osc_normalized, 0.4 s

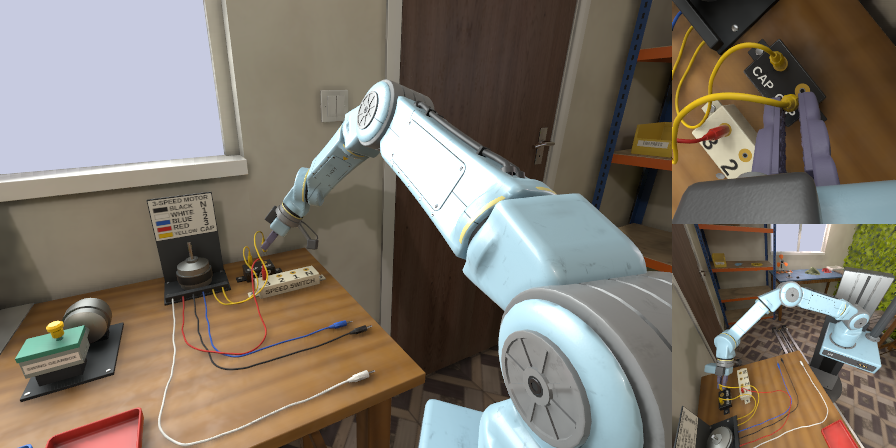R 622 -450 88, 61 19 -77, 29 -96 0, 10. Base. Camera 166 226 431, 34 -87 -35, -93 -36 -3

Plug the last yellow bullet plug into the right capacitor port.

[0.042, -0.012, -0.085, 0.008, -0.008, 0.007, 0.86, 0.000, 0.000, 0.000]
